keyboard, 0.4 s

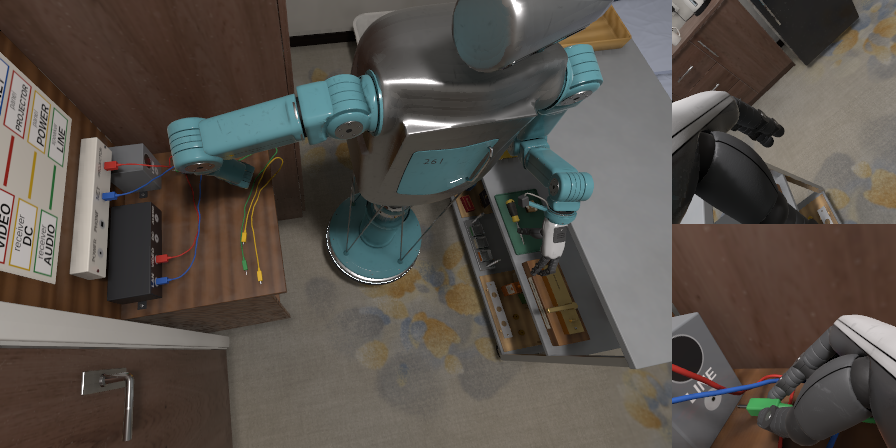R -424 943 533, -85 49 -17, -20 0 98, 2, tips 15 33 125, 16 54 126, 6 45 63. L 567 867 253, -1 100 6, -21 -6 98, 96, tips 15 12 123, 21 -106 124, 4 -106 125. Base. Camera 994, 4 94 35, 100 -5 0

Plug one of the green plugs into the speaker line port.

R> a31 f8 w1 e1 x2 index 0 1 1
